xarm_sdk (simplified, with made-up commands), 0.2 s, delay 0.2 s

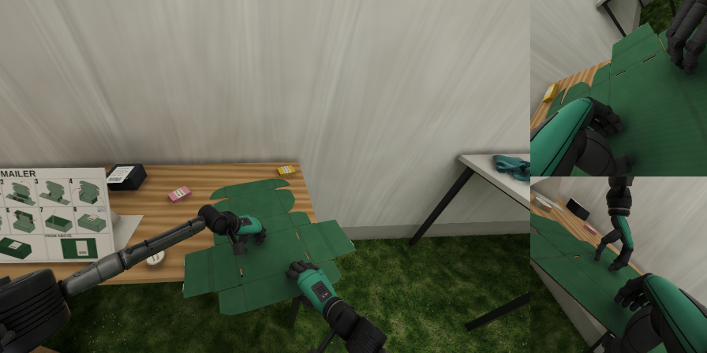R 358 -101 789, 42 21 -88, 78 41 47, 51, tips 15 14 124, 21 79 125, 4 80 125, -12 80 122, -28 82 109. L 491 26 797, 0 0 -100, -55 84 0, 37, tips 15 -19 124, 21 -69 124, 4 -73 125, -12 -74 122, -27 -77 109. Base. Head -2 36. Camera 105 -2 1397, 78 -3 -62, -3 -100 0
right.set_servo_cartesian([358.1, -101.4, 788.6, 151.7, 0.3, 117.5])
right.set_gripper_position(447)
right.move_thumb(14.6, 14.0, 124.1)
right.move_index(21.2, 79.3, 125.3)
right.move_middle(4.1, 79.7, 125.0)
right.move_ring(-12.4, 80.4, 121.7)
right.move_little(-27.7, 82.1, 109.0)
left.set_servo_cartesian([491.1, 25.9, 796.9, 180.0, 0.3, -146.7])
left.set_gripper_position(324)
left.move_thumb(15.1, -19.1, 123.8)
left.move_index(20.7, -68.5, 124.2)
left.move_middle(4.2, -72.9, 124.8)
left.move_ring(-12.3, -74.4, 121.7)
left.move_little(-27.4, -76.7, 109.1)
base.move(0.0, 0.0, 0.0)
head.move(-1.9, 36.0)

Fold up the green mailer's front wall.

right.set_servo_cartesian([388.9, -96.9, 826.7, 158.7, 0.5, 116.9])
right.set_gripper_position(388)
right.move_thumb(14.9, 14.7, 124.0)
right.move_index(21.0, 78.9, 125.4)
right.move_middle(4.1, 79.0, 124.3)
right.move_ring(-12.5, 80.3, 121.7)
right.move_little(-27.7, 82.8, 109.1)
left.set_servo_cartesian([490.0, 26.9, 783.8, 180.1, 0.1, -146.7])
left.set_gripper_position(301)
left.move_thumb(15.2, -23.1, 124.0)
left.move_index(20.6, -71.0, 125.2)
left.move_middle(4.2, -73.2, 124.8)
left.move_ring(-12.3, -74.3, 121.7)
left.move_little(-27.4, -77.3, 109.1)
base.move(0.1, 0.0, 0.0)
